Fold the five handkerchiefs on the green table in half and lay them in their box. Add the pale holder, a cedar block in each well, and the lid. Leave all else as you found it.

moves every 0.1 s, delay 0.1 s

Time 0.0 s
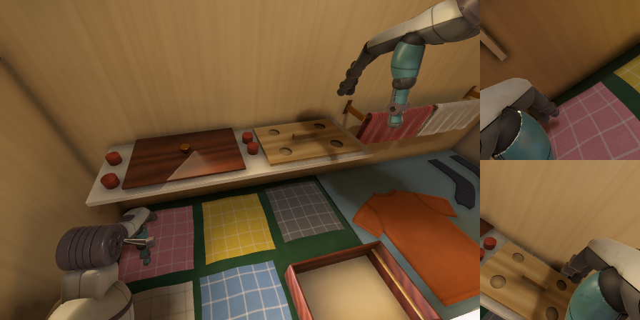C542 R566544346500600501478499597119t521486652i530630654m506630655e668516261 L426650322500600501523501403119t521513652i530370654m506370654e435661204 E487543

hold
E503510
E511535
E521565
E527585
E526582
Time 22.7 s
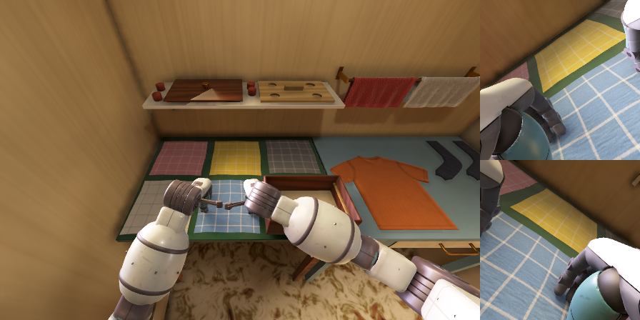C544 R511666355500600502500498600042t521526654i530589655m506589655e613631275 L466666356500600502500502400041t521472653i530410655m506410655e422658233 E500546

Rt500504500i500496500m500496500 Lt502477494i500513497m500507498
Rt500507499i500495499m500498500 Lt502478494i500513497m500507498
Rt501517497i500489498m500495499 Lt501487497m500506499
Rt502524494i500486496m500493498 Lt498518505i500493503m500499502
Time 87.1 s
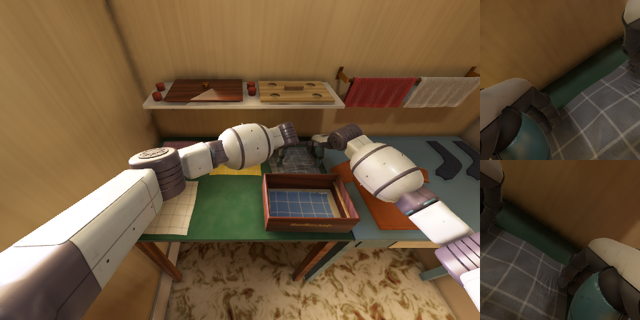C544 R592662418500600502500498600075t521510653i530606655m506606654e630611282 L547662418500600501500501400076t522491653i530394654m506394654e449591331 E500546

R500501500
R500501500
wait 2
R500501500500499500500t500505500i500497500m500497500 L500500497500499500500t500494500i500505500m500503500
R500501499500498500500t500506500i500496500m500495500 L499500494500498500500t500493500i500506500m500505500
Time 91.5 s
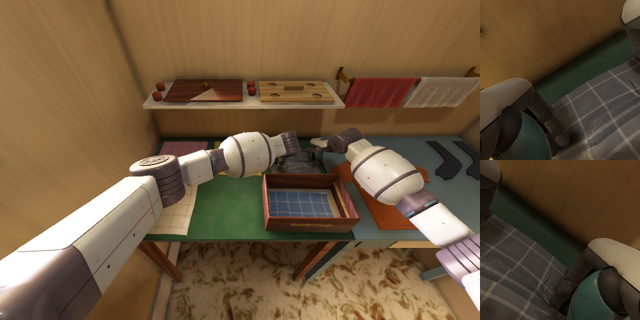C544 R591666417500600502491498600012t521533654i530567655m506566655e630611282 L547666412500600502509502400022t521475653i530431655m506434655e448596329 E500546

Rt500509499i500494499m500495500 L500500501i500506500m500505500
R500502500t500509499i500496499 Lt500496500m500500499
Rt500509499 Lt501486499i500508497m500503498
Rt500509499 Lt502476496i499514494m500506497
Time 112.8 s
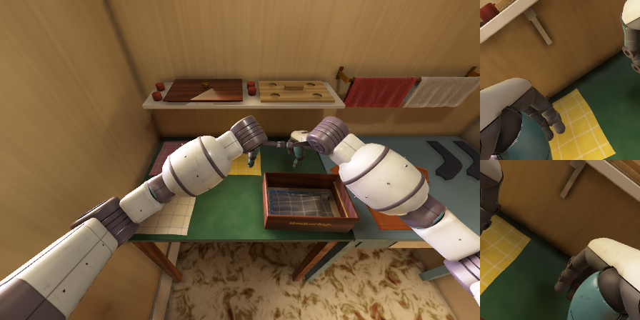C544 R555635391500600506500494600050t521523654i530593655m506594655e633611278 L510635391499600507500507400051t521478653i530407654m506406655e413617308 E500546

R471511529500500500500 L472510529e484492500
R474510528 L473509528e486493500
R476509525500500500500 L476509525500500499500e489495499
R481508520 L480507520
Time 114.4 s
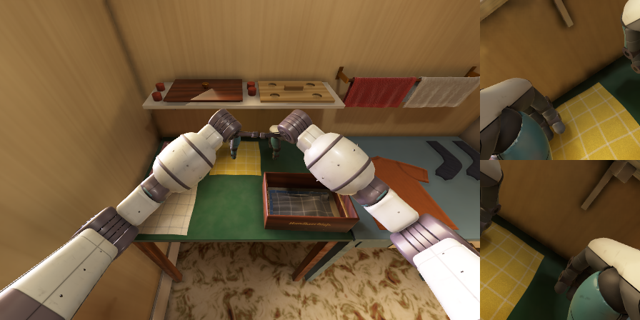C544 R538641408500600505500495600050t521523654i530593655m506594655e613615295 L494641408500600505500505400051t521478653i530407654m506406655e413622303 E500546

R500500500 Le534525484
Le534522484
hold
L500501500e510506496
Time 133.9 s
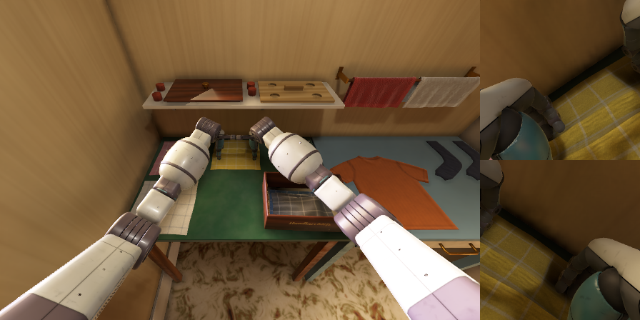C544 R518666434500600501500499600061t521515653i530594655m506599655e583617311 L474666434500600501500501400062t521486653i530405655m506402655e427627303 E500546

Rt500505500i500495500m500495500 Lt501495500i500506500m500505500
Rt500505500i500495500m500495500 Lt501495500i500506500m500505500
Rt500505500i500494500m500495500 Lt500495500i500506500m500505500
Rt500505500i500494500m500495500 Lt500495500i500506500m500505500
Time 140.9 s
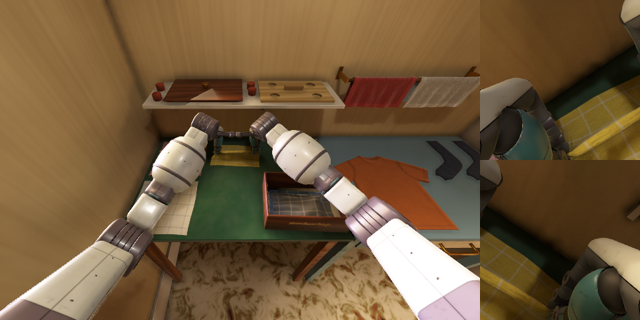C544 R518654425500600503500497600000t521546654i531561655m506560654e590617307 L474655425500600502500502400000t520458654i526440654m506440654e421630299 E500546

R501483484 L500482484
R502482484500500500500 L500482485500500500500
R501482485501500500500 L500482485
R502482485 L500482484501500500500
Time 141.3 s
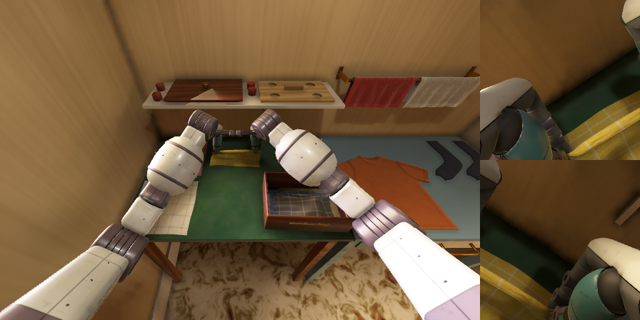C544 R519647419500600504500496600000t521546654i531561655m506560654e594617305 L474647419500600504500504400000t520458654i526440654m506440654e419631296 E500546

R502482485 L501482484
R503482485500500500500 L501483484
R503483485501500500500 L502482485500500500500
R503483485 L502482485501500500500
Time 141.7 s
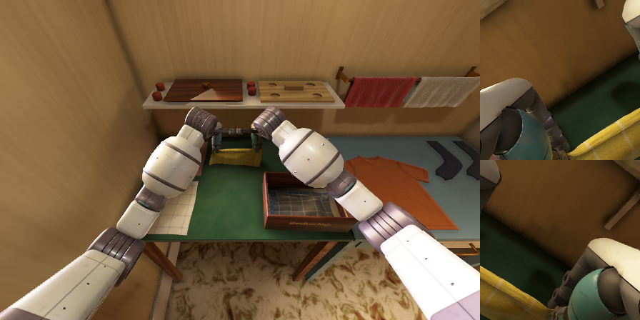C544 R519640413500600505500495600000t521546654i531561655m506560654e598617304 L474640413500600505500505400000t520458654i526440654m506440654e417632294 E500546

R504483485 L502482485
R504482485500499500500e512495498 L502482485
R505483485501499500500 L503482485500500501500
R506483485 L504482485501500501500
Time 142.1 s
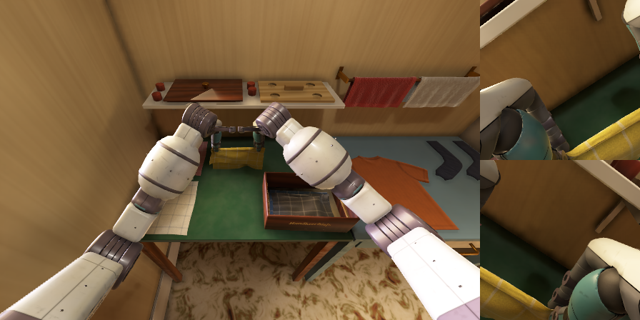C544 R520633407500600506500494600000t521546654i531561655m506560654e602616302 L476633407501600506500506400000t520458654i526440654m506440653e416633293 E500546

R507483486 L505482486
R508483486500500500500 L506483486
R508484486 L508483485500500500500e499497502
R510484486501500500500 L509483485
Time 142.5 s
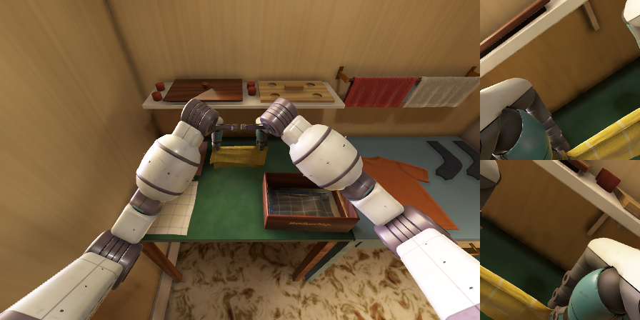C544 R523626401500600508500492600000t521546654i531561655m506560654e606615301 L478626401500600508500508400000t520458654i526440654m506440653e416633293 E500546

R511483486 L509482486501501500500
R511484486 L510483486
R511484487500500499500 L509484487
R510485488 L509485488500500500500
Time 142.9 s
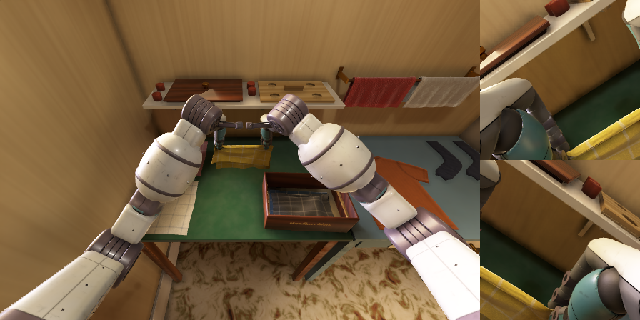C544 R526619395500600509500491600000t521546654i531561655m506560654e611614298 L481620395500600509500509400000t520458654i526440654m506440653e416632294 E500546

R508488491500500500500 L508488490
R507491493500500500500 L506491492
L503495496500500500500
hold
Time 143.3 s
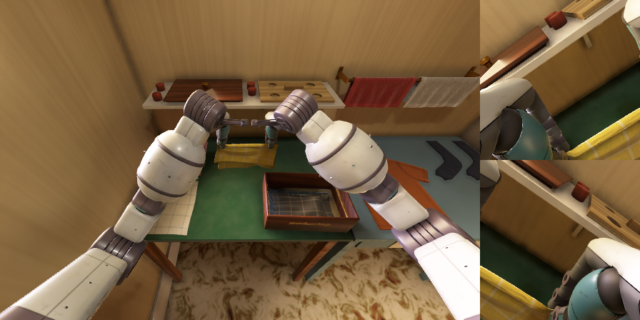C544 R530614391500600510500490600000t521546654i531561655m506560654e614612297 L484614391500600510500510400000t520458654i526440654m506440653e418632295 E500546

R500500500
hold
hold
hold
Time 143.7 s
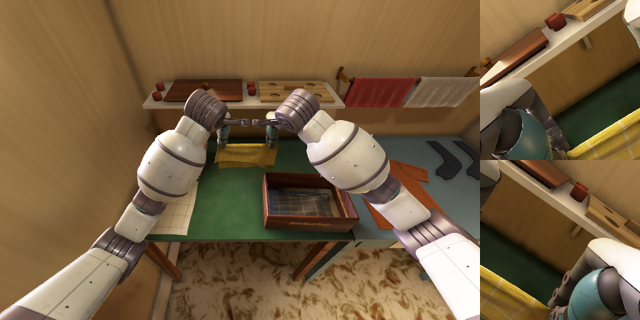C544 R530614391500600510500490600000t521546654i531561655m506560654e614612297 L485614391500600510500510400000t520458654i526440654m506440653e419632295 E500546

hold
hold
hold
hold
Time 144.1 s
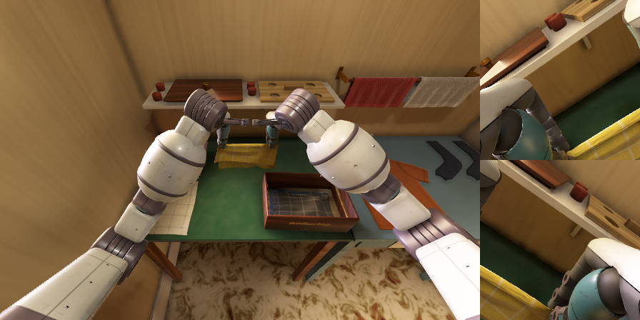C544 R530614391500600510500490600000t521546654i531561655m506560654e614612297 L485614391500600510500510400000t520458654i526440654m506440653e419632295 E500546

hold
hold
hold
hold
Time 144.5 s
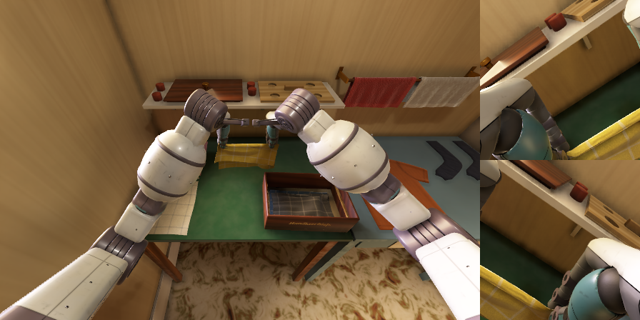C544 R530614391500600510500490600000t521546654i531561655m506560654e614612297 L485614391500600510500510400000t520458654i526440654m506440653e419632295 E500546

hold
R498502502 L497502501
R495504504 L494504503
R491507506 L490507505
R489508507 L488508507
R487510508499500500500 L487510508499500500500
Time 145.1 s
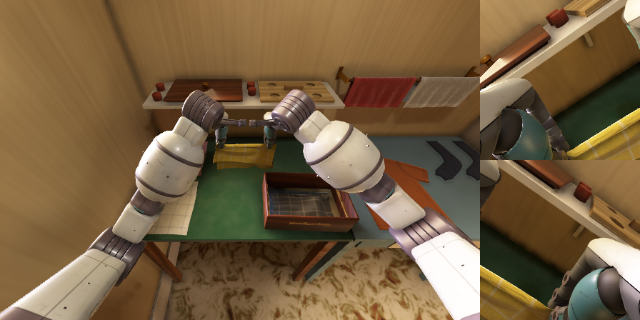C544 R528616392500600509500491600000t521546654i531561655m506560654e612613298 L482616392500600510500510400000t520458654i526440654m506440653e417632295 E500546

R487511509e490501507 L486511508
R488512510499500500500 L487512509499500500500
R488512510499500500500 L487512510499500500500
R488512510 L487511510499500500500
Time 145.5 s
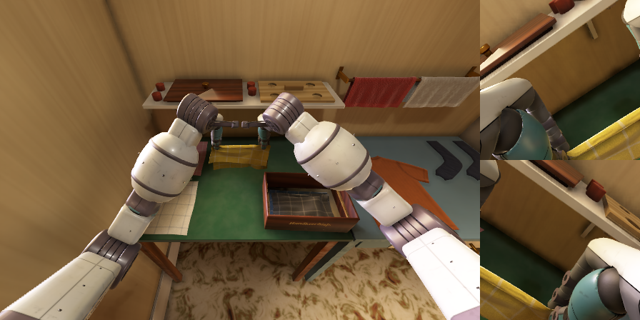C544 R523620396500600508500492600000t521546654i531561655m506560654e608613300 L478620396500600508500508400000t520458654i526440654m506440653e415632293 E500546

R489512511499500500500 L487511510499500500500
R490512511499500500500 L489512510
R490512511499500500500 L490512511499500500500
R491513511499500500500 L490513511499500500500
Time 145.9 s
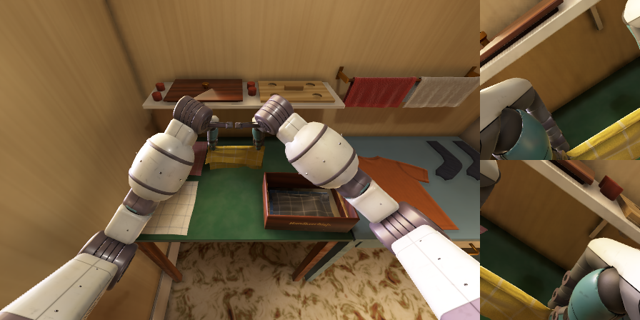C544 R518625400500600506500494600000t521546654i531561655m506560654e603614303 L473625400500600507500507400000t520458654i526440654m506440653e413632292 E500546

R491513511 L490513511498500500500
R491513512499500500500 L490513512
R491513513498500500500 L490513513499500501500
R492513515 L491513514498500501500
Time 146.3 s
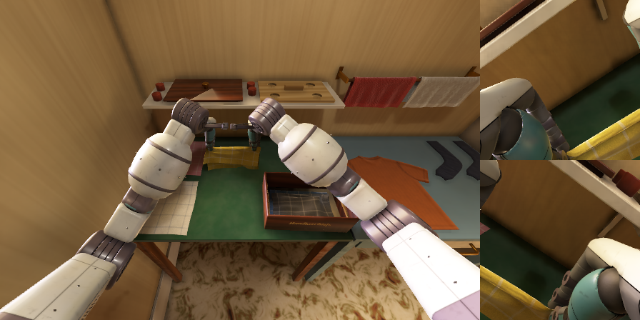C544 R515630404501600504500496600000t521546654i531561655m506560654e598615305 L469630404500600504500504400000t520458654i526440654m506440653e412632292 E500546

R493514515499500501500 L492513514
R495514511499500501500 L494513511
R497513505 L495513504499500500500
R498512495 L497511495
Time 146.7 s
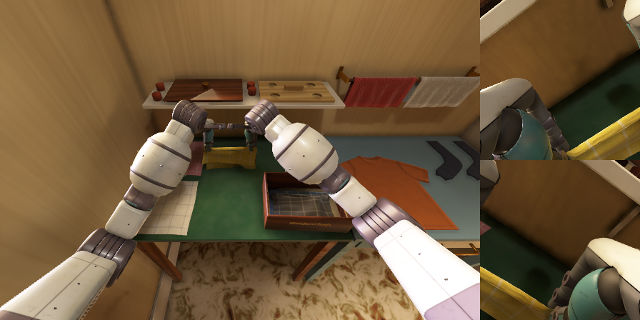C544 R512635409500600502500498600000t521546654i531561655m506560654e594616306 L467635409500600502500502400000t520458654i526440654m506440653e412631293 E500546

R500511486e507505492 L498510486
R501509481 L499509482
R501506481 L500507481
R501507483 L500506482
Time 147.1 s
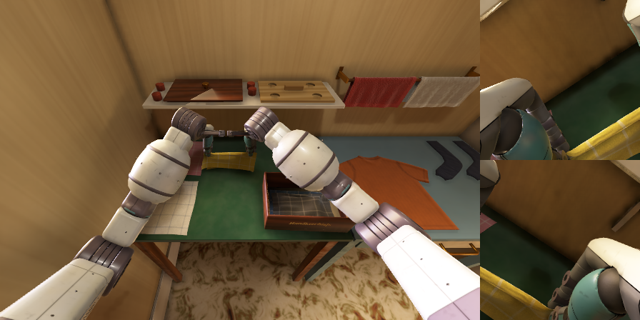C544 R512639404500600502500498600000t521546654i531561655m506560654e595618304 L466639404500600502500502400000t520458654i526440654m506440653e411633289 E500546

R501506485 L500505484
R500504487 L499503487
R500502490 L499502490e493502493
R500501494
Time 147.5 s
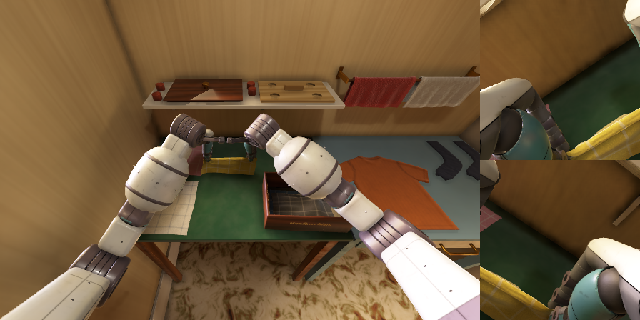C544 R512641398500600502500498600000t521546654i531561655m506560654e598620300 L466641398500600502500502400000t520458654i526440654m506440653e409636285 E500546

hold
L500500500
hold
hold
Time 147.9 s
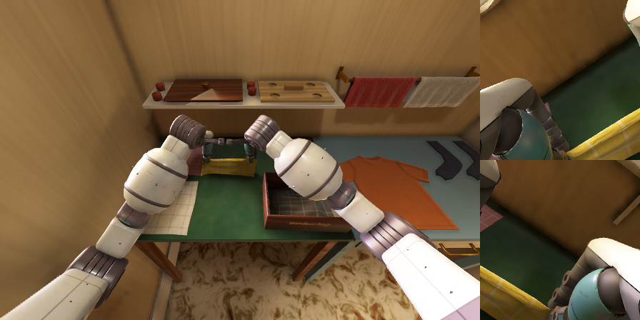C544 R512641397500600502500498600000t521546654i531561655m506560654e598621299 L466641397500600502500502400000t520458654i526440654m506440653e408636284 E500546

hold
hold
hold
hold
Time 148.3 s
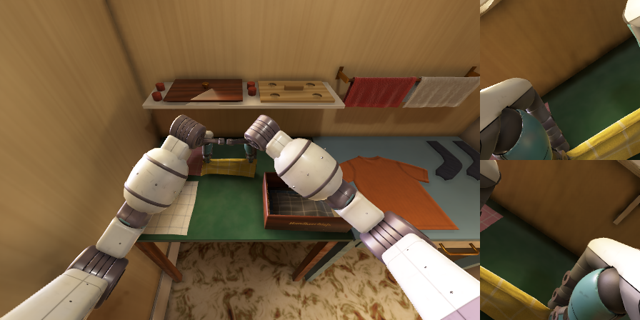C544 R512641397500600502500498600000t521546654i531561655m506560654e598621300 L466641397500600502500502400000t520458654i526440654m506440653e408636284 E500546

Le510506496
Le523513493
Le532517491
Le534516491
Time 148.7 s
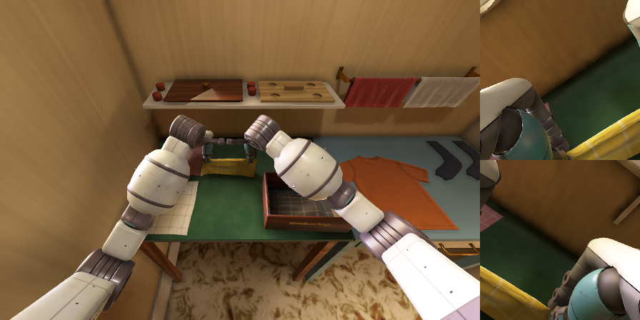C544 R512641397500600502500498600000t521546654i531561655m506560654e598621300 L466641397500600502500502400000t520458654i526440654m506440653e412639283 E500546

Le534514492
Le535513492
Le534511493
hold
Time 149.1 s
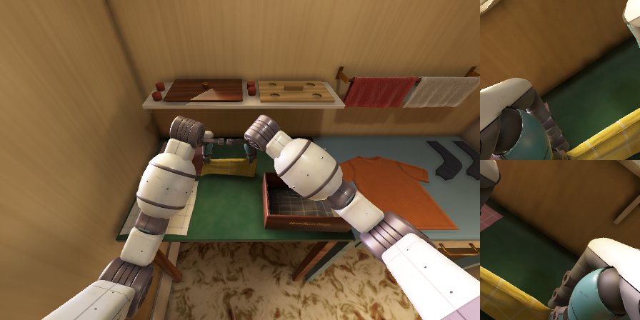C544 R512641397500600502500498600000t521546654i531561655m506560654e598621300 L466641397500600501500501400000t520458654i526440654m506440653e425644280 E500546

hold
hold
hold
hold
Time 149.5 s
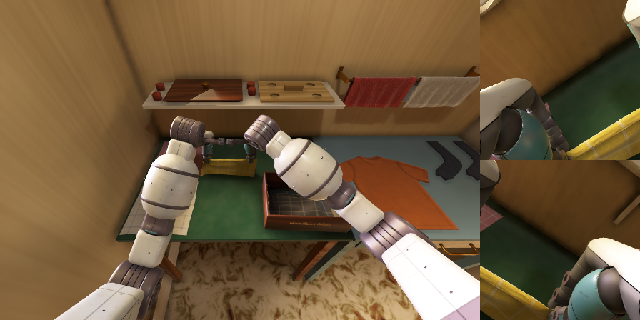C544 R512641397500600502500498600000t521546654i531561655m506560654e598621300 L466641397500600502500502400000t520458654i526440654m506440653e431646279 E500546

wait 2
R501502501 L500502500
R500505502 L500505502e491499500
R500508504 L500508503e485497501
R500509505 L499509505e484496501
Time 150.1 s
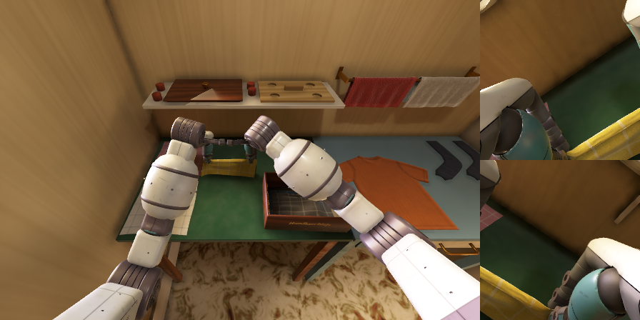C544 R512642397500600502500498600000t521546654i531561655m506560654e598621299 L466642398500600502500502400000t520458654i526440654m506440653e430646279 E500546

R500510506 L499509506e486496501
R500511507 L500510507e486496502
R501511508 L500510508e486496503
R500510508 L499510508e487496504
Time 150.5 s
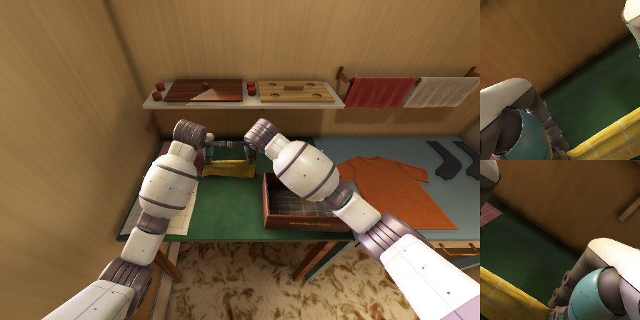C544 R512646400500600502500498600000t521546654i531561655m506560654e597622299 L466646400499600501500501400000t520458654i526440654m506440653e425644280 E500546

R500510508 L499510507e492497502
R500511507 L499511506
R501510505 L500510505
R501511503 L500511504
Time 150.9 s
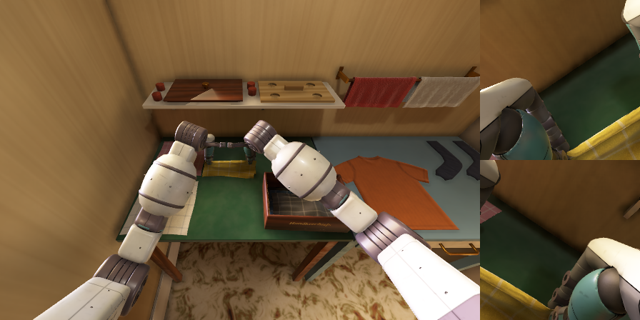C544 R511650403500600502500498600000t521546654i531561655m506560654e596622300 L466650403500600501500501400000t520458654i526440654m506440653e422643281 E500546

R501510502 L500509503
R500507502 L499507502
hold
R500502500
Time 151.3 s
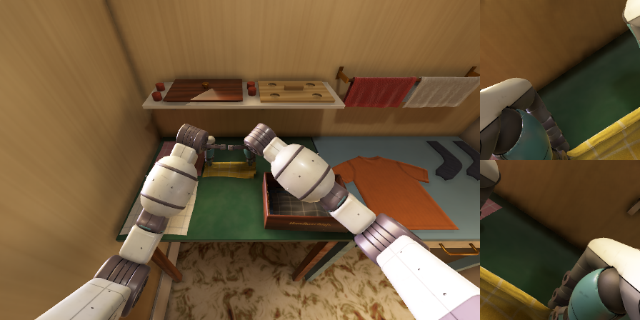C544 R512653404500600502500498600000t521546654i531561655m506560654e595623299 L466653404500600501500501400000t520458654i526440654m506440653e422643280 E500546

hold
hold
R501501500
R501503500 L500503499
R501506499 L500506499
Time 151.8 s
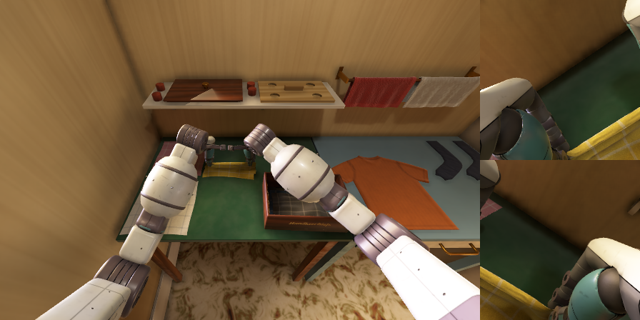C544 R511653404500600502500498600000t521546654i531561655m506560654e595623299 L466653404500600502500502400000t520458654i526440654m506440653e422643280 E500546

R501509498 L500509498
R500510498 L499509499
R500510499 L499510498
R500510499 L499510499
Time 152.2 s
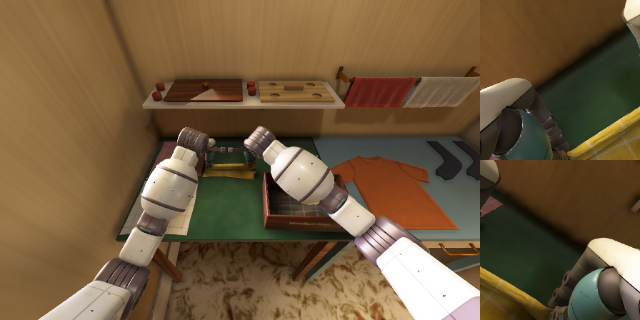C544 R512656403500600502500498600000t521546654i531561655m506560654e595624298 L466656403500600502500502400000t520458654i526440654m506440653e422644279 E500546

R501510499 L500510498
R501510498 L500509498
R501508498 L500507498
hold
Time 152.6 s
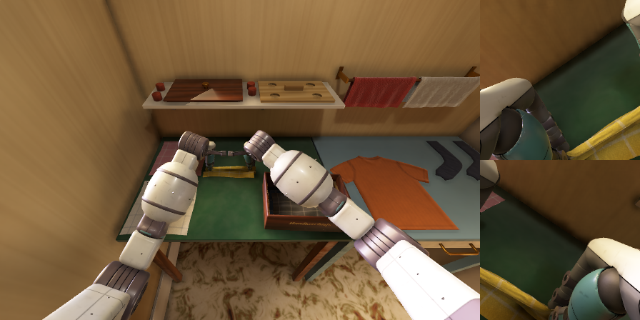C544 R512660403500600502500498600000t521546654i531561655m506560654e595625296 L466660403500600502500502400000t520458654i526440654m506440653e422645277 E500546

L499501500
hold
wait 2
Rt503526489i498485493m501495496 Lt504473491i503515494m500504498
Rt501512495i499501500m500505499 Lt503486495i503500499m500494499
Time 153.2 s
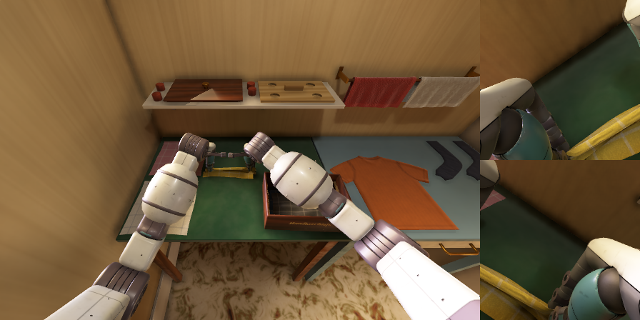C544 R512661403500600502500498600000t521546654i531561655m506560654e595626296 L466661403500600502500502400000t520458654i526440654m506440654e422645276 E500546

Rt500495498i500513500m500512500 Lt501501499i502485501m499484501
Rt501488500i500516501m500515501 L500500500t500507500i499486500m500488500
Rt500485500i500517500m500515500 Lt500511501i500481500m500484501
Rt500491501i500510500m500511501 Lt500507500i500489500m500492500
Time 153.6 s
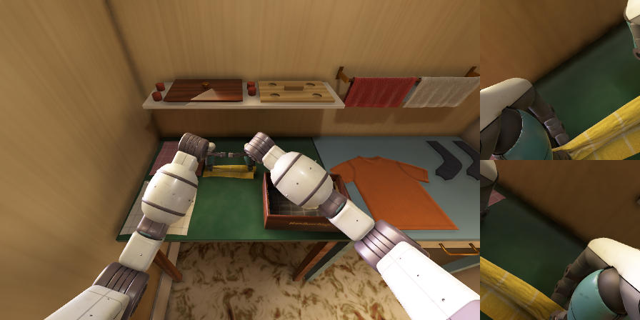C544 R512661403500600502500498600013t521541653i530575655m506573654e595626296 L466661403500600502500502400013t522460653i530427654m506426654e422645276 E500546

Ri500503499m500505500 Li500494500
Ri500499499
Li500501500
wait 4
L500499500
hold
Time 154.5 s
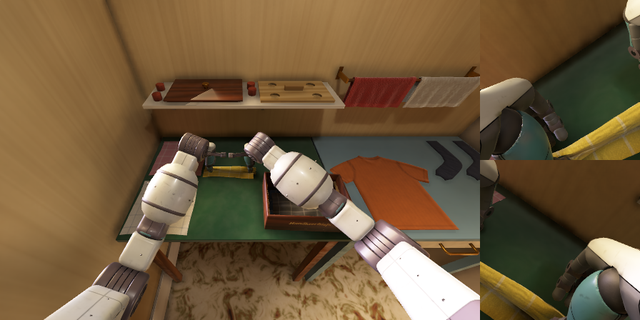C544 R512661403500600502500498600025t521535653i530580654m506580654e595626296 L466661403500600502500502400025t522465653i530420654m506419654e422645276 E500546

hold
hold
R500492500t500499500i500502500m500502500e503495505 L500492500501500500500t500503500i500497500m500497500
R499483500t500495500i500505500m500506500 L501483500t500506500i500494500m500494500
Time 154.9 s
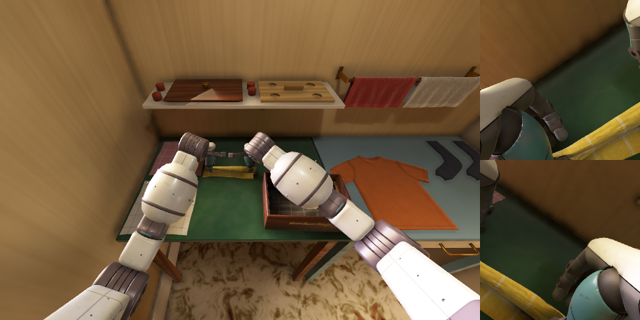C544 R512661402500600502500498600025t521535653i530580654m506580654e595626296 L466661403500600502500502400025t522465653i530419654m506419654e422645276 E500546

R499479500502500500500t500494500i500506500m500506500 L501479499502500500500
R499483497503500500500 L501483497502500500500
R500488491504500500500t500498500 L501488490504500500500
R499489485505500500500 L501490485506501500500
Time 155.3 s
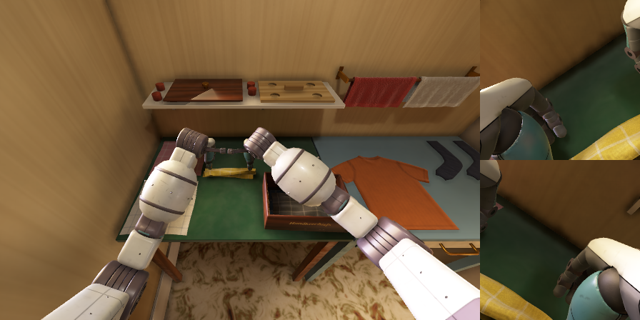C544 R511653402500600505500495600037t521529653i530586654m506586654e596624297 L466653402500600505500505400036t522470653i530414654m506413654e422645277 E500546

R499494487504500500500 L501495487
L500497494502500500500
hold
hold
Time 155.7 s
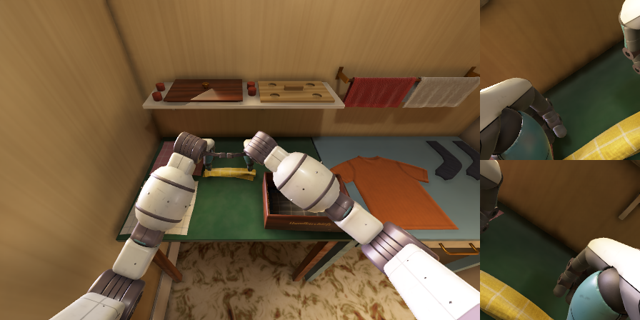C544 R511651398500600510500490600037t521529653i530587654m506587654e599625295 L467651398500599510500510401036t522470653i530414654m506413654e420647273 E500546

hold
hold
hold
hold
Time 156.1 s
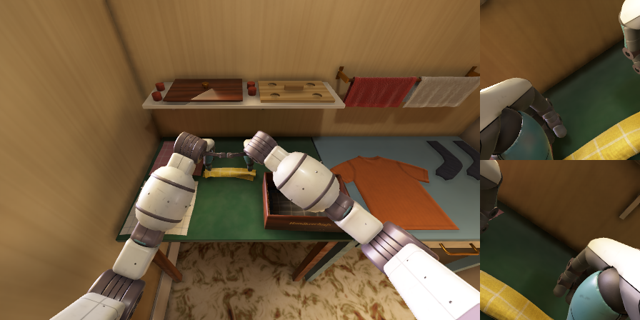C544 R511651398500600509500491600037t521529653i530587654m506587654e599625294 L467651398500600510500510400036t522470653i530414654m506413654e420647273 E500546

R501500500
hold
hold
hold
R499500497t500499500i500501500m500502500 L500500497499500500500t500503500i500498500m500498500
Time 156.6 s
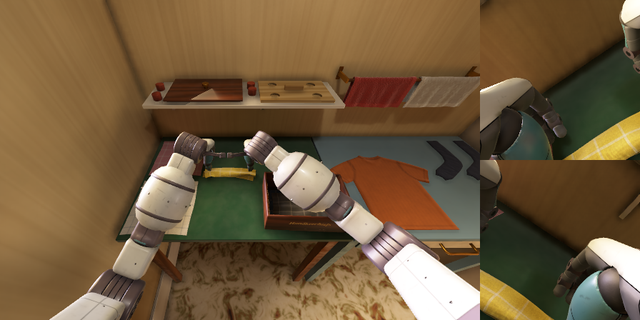C544 R511651398500600509500491600037t521529653i530587654m506587654e599625294 L467651398500600510500510400036t522470653i530414654m506413654e420647273 E500546

R499500494499500499500t500495500i500505500m500505500 L500500494498500500500t500506500i500494500m500494500
R499501491497500499500t500492500i500508500m500508500 L499500491497500500500t500509500i500491500m500491500
R500501489496500500500t500489500i500511500m500510500 L499501489497500500500t500511500i500489500m500490500
R499502487496500500500t500489500i500511500m500511500 L499502487496500500500t500511500i500489500m500489500
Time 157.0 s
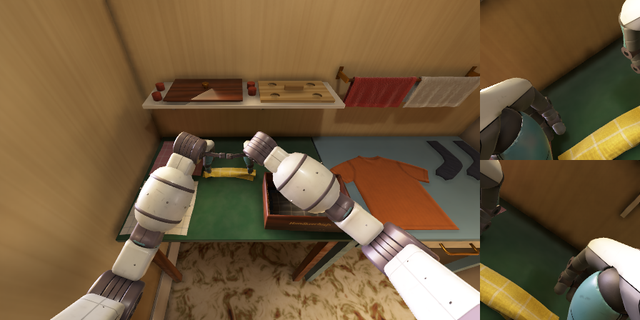C544 R511651395500600507500493600049t521523653i530593654m506593654e599625294 L466651395500600507500507400050t522477653i530406655m506406654e420647272 E500546

R499503486496500500500t500489500i500511500m500511500 L499503486496500500500t500512500i500489500m500489500
R499503486496500500500t500489500i500510500m500510500 L499503486496500500500t500510500i500490500m500490500
R500503486495500500500m500507500e503499498 L499504486496500500500i500494500
R500504486496500500500e503499498 L499504486495500500500
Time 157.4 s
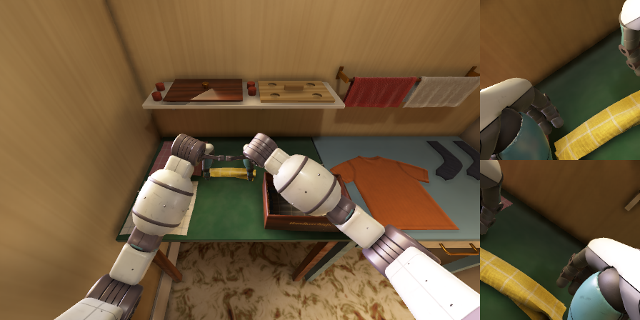C544 R511652390500600502500498600076t521510653i530606655m506606654e599626293 L466652390500600502500502400077t521491653i530393655m506393654e419648270 E500546

R499504487496500500500 L500504487496500500500
R499507487496500500500 L500506487496500500500
R499506488497500500500 L499506488497500500500
R499507488497500500500 L499507488497500500500
